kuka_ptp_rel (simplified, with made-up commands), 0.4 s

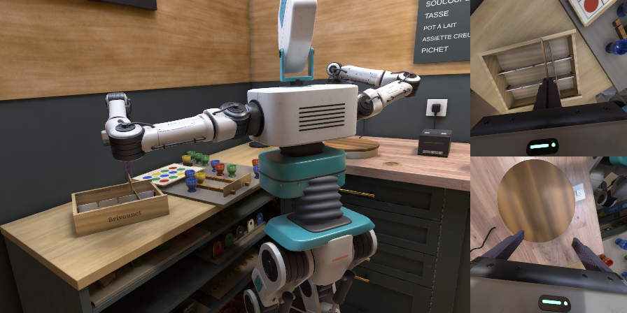R joints 154 79 -132 118 -71 104 -143, 338 -384 213, 0 0 -100, 0 100 0, 128. L joints 121 100 -104 103 -91 107 5, 309 548 139, 0 -1 -100, 2 -100 1, 2. Torso joints 327. Base. Camera -813 595 457, 90 -37 -25, -39 -92 -5

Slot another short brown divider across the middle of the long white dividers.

L: PTP_REL {A1 -2.44, A2 0.38, A3 -0.32, A4 -6.81, A5 -2.21, A6 -2.95, A7 -3.98}
L: GRIP(0.0)
